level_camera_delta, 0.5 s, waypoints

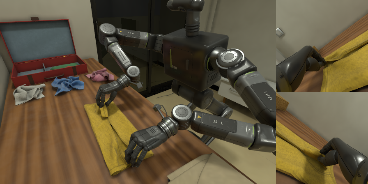R -172 425 590, -42 86 -28, -72 -50 -47, 0, tips 15 35 125, 21 50 126, 4 50 125, -12 47 122, -28 49 109. L -26 440 322, -50 82 -29, 70 58 41, 0, tips 13 -49 122, 22 -46 124, 5 -52 127, -13 -47 121, -27 -49 109. Base. Camera 471, 0 51 86, 100 0 0

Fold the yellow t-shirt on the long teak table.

R496505498499500502501t502515495i499491497m500496498r500500500l500500500 L504501502500500500500t507471483i497517491m499513493r500500500l500500500 B500500500
